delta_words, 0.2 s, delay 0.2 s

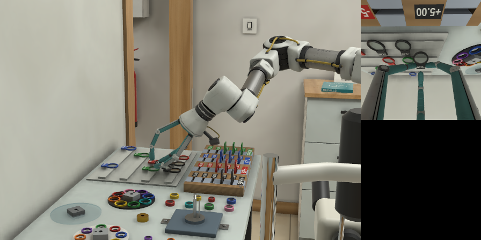R -71 486 1463, -66 74 15, -55 -34 -76, 22, tips 0 -19 199, 16 10 200, -12 7 198. Base. Camera 542, 0 24 97, 100 0 0

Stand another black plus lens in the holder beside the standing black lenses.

R right 32 down 11 near 59 tipaway 1 tipleft 4 close 15t500503499i496495499m500500500 B500500500
